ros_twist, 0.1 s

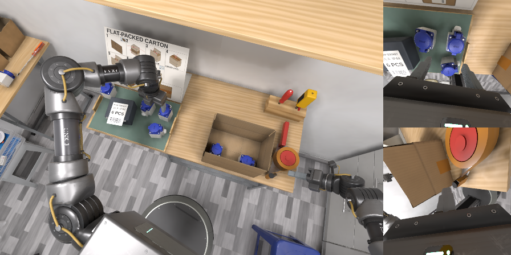R 575 -294 128, -9 76 -64, 7 -64 -77, 0. L 532 365 165, -7 -2 -100, 7 -100 2, 73. Base. Camera 256 17 1046, 29 17 -94, 51 -86 1

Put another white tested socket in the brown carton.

right_twist: {linear: {x: 0.000, y: 0.000, z: 0.000}, angular: {x: 0.00, y: 0.00, z: 0.00}}
right_gripper: {position: 0.000}
left_twist: {linear: {x: -0.007, y: 0.203, z: -0.079}, angular: {x: -0.03, y: 0.05, z: -0.07}}
left_gripper: {position: 0.073}
cmd_vel: {linear: {x: 0.000, y: 0.000}, angular: {z: 0.00}}
